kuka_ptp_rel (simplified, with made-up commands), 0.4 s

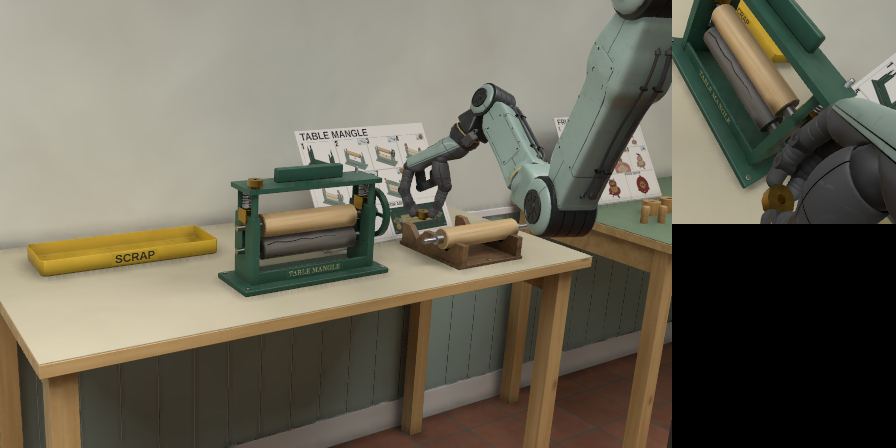R joints 71 23 95 27 -92 -43, 366 -512 154, -1 -1 -100, 94 -35 -1, 19, tips 20 36 147, 31 74 149, 8 75 150, -13 52 68. Torso joints 662. Base. Camera 363 1103 558, 11 -96 -27, -99 -13 5

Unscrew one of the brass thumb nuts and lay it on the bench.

PTP_REL {A1 0.26, A2 -3.06, A3 -9.49, A4 0.40, A5 10.61, A6 -5.90}
GRIP(4.4)
